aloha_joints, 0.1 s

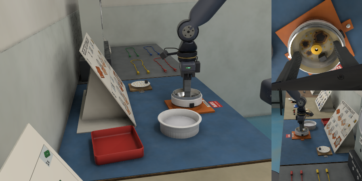R joints 31 40 100 0 40 0, 407 -210 881, 0 0 -100, -53 -85 0, 66. Torso joints 526. Base. Camera 961 537 1225, -40 -85 -34, -90 44 -5
[0.547, 0.695, 1.743, 0.006, 0.701, 0.003, 0.60, 0.526, 0.000, 0.000, 0.000]

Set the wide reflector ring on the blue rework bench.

[0.546, 0.695, 1.740, 0.006, 0.704, 0.005, 0.70, 0.526, 0.000, 0.000, 0.000]
